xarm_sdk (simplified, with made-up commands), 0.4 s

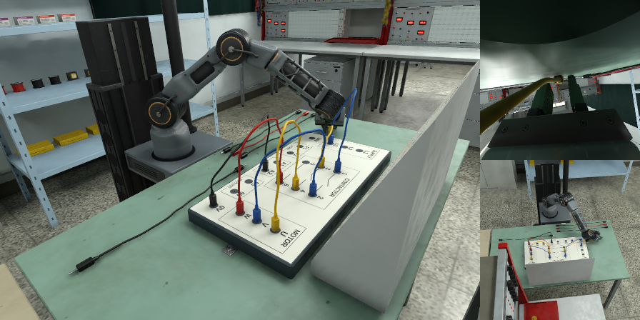R 471 409 24, -29 73 -62, -93 -37 0, 28. Base. Camera 906 -589 431, -59 66 -46, 76 64 -5
arm.set_servo_cartesian([470.6, 409.4, 24.4, -179.6, 52.0, -67.8])
arm.set_gripper_position(252)
base.move(0.0, 0.0, 0.0)

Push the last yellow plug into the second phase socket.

arm.set_servo_cartesian([470.6, 409.4, 22.3, -179.6, 52.0, -67.8])
arm.set_gripper_position(0)
